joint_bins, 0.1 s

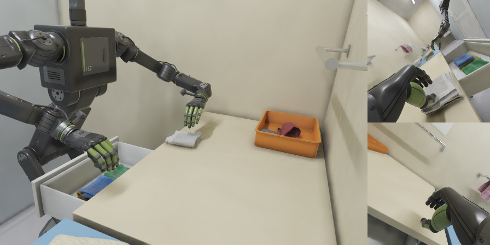R joints 44 88 -93 133 -36 -48 117, 396 -317 892, 50 7 -86, 87 0 50, 36, tips 15 21 124, 21 72 126, 4 72 125, -12 72 121, -28 75 109. L joints 43 51 -54 83 129 -61 -85, 462 159 886, 4 -49 -87, -5 87 -49, 26, tips 15 -26 124, 21 -67 126, 4 -67 125, -13 -68 122, -28 -70 109. Torso joints 440. Base. Camera 859 -877 1293, -35 87 -34, 92 39 5

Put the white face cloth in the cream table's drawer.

128 128 128 128 128 128 128 96 128 128 128 128 128 128 128 128 128 128 128 128 128 128 128 131 130 127 132 125 129 134 70 128 128 128 128 128 128 128 128 128 128 128 128 128 128 128 128 128 128 128
